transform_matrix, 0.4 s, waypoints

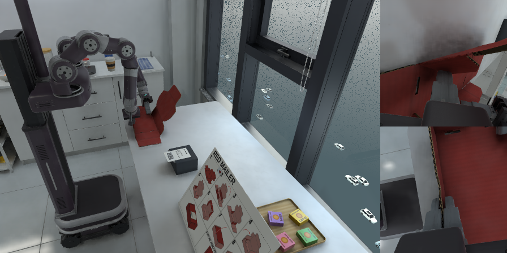R 342 -29 45, 3 50 -87, 100 -3 2, 7. L 463 80 29, 0 -82 -57, 1 -57 82, 0. Base. Camera 226 -1389 838, 29 80 -53, 94 -33 1
right matrix: 0.017 0.999 0.031 0.342 0.868 -0.030 0.496 -0.029 0.497 0.019 -0.868 0.045; gripper: 0.007
left matrix: 1.000 0.009 0.002 0.463 0.007 -0.573 -0.820 0.080 -0.006 0.820 -0.573 0.029; gripper: 0.000
base: 0.000 0.000 0.000

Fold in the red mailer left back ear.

right matrix: 0.016 1.000 0.027 0.341 0.868 -0.027 0.495 -0.028 0.496 0.016 -0.868 0.045; gripper: 0.000
left matrix: 1.000 0.004 0.001 0.433 0.003 -0.551 -0.834 0.165 -0.003 0.834 -0.551 0.043
